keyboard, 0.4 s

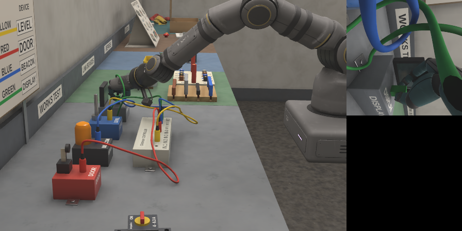R -164 366 1359, -14 73 67, -96 -25 7, 2, tips 9 30 104, 14 50 106, 6 38 52. Base. Camera 1290, 0 29 96, 100 -1 0

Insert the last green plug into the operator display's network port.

> f1 z7 thumb -1 -13 2 index -1 13 3 middle 0 -1 2
